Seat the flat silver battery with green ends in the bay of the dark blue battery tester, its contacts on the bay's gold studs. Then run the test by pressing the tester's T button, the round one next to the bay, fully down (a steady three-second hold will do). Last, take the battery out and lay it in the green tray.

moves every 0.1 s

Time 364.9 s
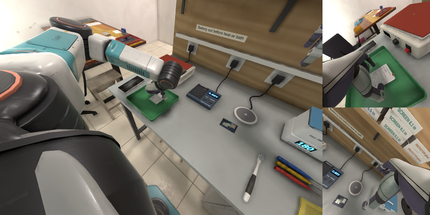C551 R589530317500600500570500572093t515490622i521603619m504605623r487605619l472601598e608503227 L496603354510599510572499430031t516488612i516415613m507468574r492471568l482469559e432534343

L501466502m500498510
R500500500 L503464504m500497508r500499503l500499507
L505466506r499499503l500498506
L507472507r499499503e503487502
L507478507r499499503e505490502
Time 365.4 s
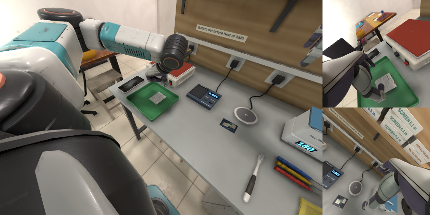C551 R589530317500600500570500572093t515490622i521603619m504605623r487605619l472601598e608503227 L498584357510599510572499430033t516488612i515416612m507464586r491469576l482468569e431528343

L505486504r500500502e504495501
L502494501m500500501r500500501
hold
R500500500
hold
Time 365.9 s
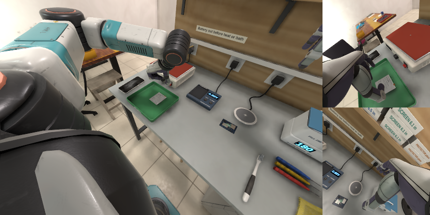C551 R589532317500600500570500572093t515490622i521603619m504605623r487605619l472601598e609504227 L499583358510599510572499430033t516488612i515416612m507464587r491469578l482468570e432528344

hold
hold
L500500500
hold
hold
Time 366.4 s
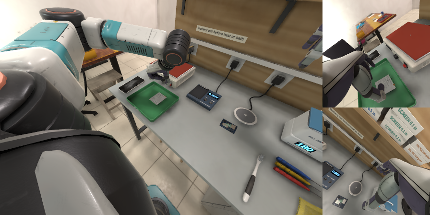C551 R589532317500600500570500572093t515490622i521603619m504605623r487605619l472601598e608504227 L499583358510599510572499430033t516488612i515416612m507464587r491469578l482468570e432528344

R499499499
L500500500
L501500500
hold
hold
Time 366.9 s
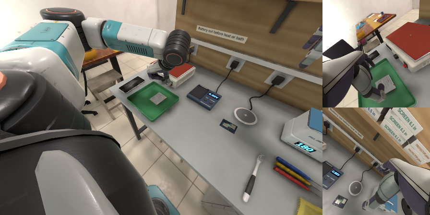C551 R590531317500600500570500572093t515490622i521603619m504605623r487605619l472601598e609504227 L499583358510599510572499430033t516488612i515416612m507464587r491469578l482468570e432528344

hold
hold
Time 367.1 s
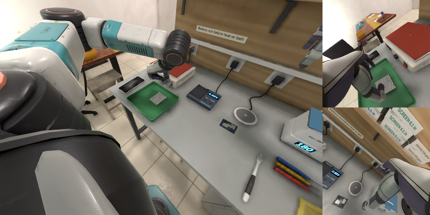C551 R590532317500600500570500572093t515490622i521603619m504605623r487605619l472601598e609504227 L499583358510599510572499430033t516488612i515416612m507464587r491469578l482468570e432528344

hold
hold
hold
hold
hold
hold
hold
hold
hold
R498499499 L498499499
hold
R499500501
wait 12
L500499499
R501500499
hold
hold
hold
hold
hold
hold
hold
hold
hold
hold
hold
R499499500
R499499499 L499499499
hold
L500500500
R500500501 L499500500
hold
hold
hold
hold
hold
hold
hold
hold
hold
hold
hold
L500499499
hold
L501500500
L501500500
hold
hold
hold
hold
R498499500
hold
hold
R500500500 L500499500
hold
hold
hold
hold
hold
hold
hold
R500500500 L500500500
L499500500
R499499500
hold
L500500500
hold
hold
hold
hold
hold
hold
hold
hold
hold
hold
hold
R499499498 L500499499
hold
hold
hold
hold
hold
hold
hold
hold
hold
hold
R500499500
hold
hold
hold
hold
hold
R500500500
hold
hold
R499499500
hold
hold
hold
hold
hold
hold
hold
hold
hold
hold
R500499498
hold
R501500499
hold
hold
hold
hold
hold
L498499499
hold
hold
R500500500
L500500500
hold
hold
hold
R500499500
R500500501
done
